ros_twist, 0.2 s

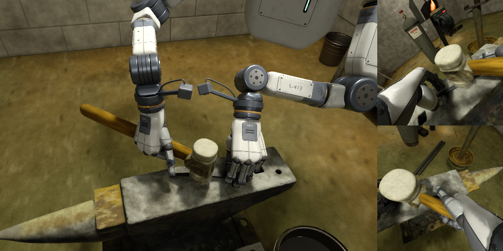R 481 -106 14, -41 34 -85, 90 0 -44, 0, tips 65 97 78, 21 32 76, 5 29 63, -12 29 56, -27 33 62. L 472 37 16, 19 -5 -98, -84 -53 -13, 17, tips 15 -31 124, 24 -63 125, 6 -63 126, -10 -40 66, -21 -40 59. Camera 850 93 539, -64 -29 -71, -47 88 6

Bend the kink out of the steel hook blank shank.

right_twist: {linear: {x: 0.000, y: 0.000, z: 0.000}, angular: {x: 0.00, y: 0.00, z: 0.00}}
right_gripper: {position: 0.000}
right_thumb: {thumb_x: 0.000, thumb_y: 0.000, thumb_z: 0.000}
right_index: {index_x: 0.000, index_y: 0.000, index_z: 0.000}
right_middle: {middle_x: 0.000, middle_y: 0.000, middle_z: 0.000}
right_ring: {ring_x: 0.000, ring_y: 0.000, ring_z: 0.000}
right_little: {little_x: 0.000, little_y: 0.000, little_z: 0.000}
left_twist: {linear: {x: 0.000, y: 0.000, z: 0.000}, angular: {x: 0.00, y: 0.00, z: 0.00}}
left_gripper: {position: 0.008}
left_thumb: {thumb_x: 0.005, thumb_y: -0.028, thumb_z: 0.003}
left_index: {index_x: 0.000, index_y: 0.025, index_z: 0.000}
left_middle: {middle_x: 0.000, middle_y: 0.031, middle_z: 0.000}
left_ring: {ring_x: 0.000, ring_y: 0.000, ring_z: 0.000}
left_little: {little_x: 0.000, little_y: 0.000, little_z: 0.000}
